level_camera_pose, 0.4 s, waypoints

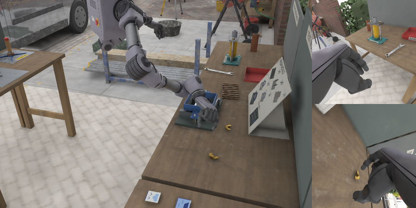R 214 802 1171, -20 83 -52, 75 -21 -63, 37, tips 15 11 124, 24 81 125, 5 44 74, -11 40 66, -27 38 60. L 18 679 2175, 30 93 -23, -71 5 -71, 20, tips 16 -30 124, 22 -65 125, 5 -64 126, -12 -65 122, -32 -65 109. Base. Camera 890, -1 50 87, 100 3 0
R553701543480583448575479437037t500500500i500500500m500500500r500500500l500500500 L504670794530593477429505429020t500500500i500500500m500500500r500500500l500500500 B500500500

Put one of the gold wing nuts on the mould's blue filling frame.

R558706520455574450562486423037t500499500r500500501 Lt500500501m500499500l500501500
